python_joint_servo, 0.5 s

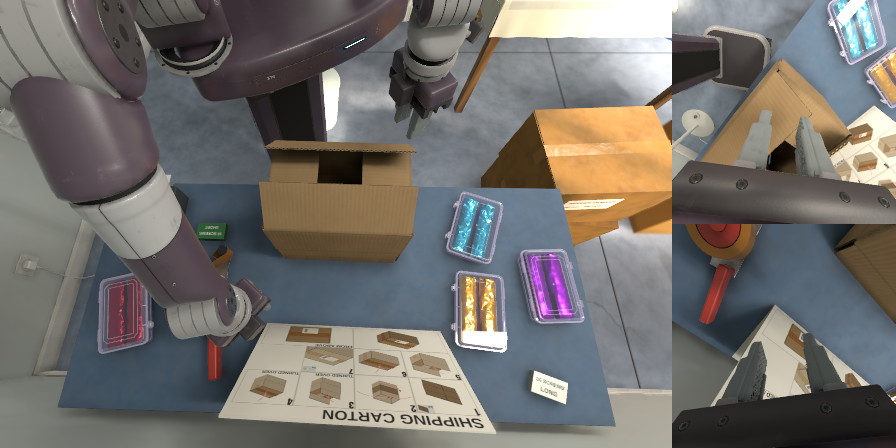R joints 18 47 23 83 0 29 -38, 469 -319 219, -3 1 -100, -35 94 2, 43. L joints -22 6 27 120 0 27 -68, 328 80 358, 1 0 -100, 100 0 1, 30. Torso joints 912. Base. Camera 587 -195 825, -31 15 -94, 48 88 -2
right.servo_j([0.309, 0.816, 0.401, 1.441, 0.005, 0.513, -0.668])
right.gripper.move(0.043)
left.servo_j([-0.386, 0.099, 0.479, 2.092, -0.002, 0.464, -1.187])
left.gripper.move(0.030)
torso.move(0.912)
base.move(0.000, 0.000, 0.000)

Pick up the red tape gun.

right.servo_j([0.613, 1.034, 0.408, 1.274, 0.004, 0.427, -0.345])
right.gripper.move(0.048)
left.servo_j([-0.387, 0.100, 0.478, 2.092, -0.004, 0.465, -1.185])
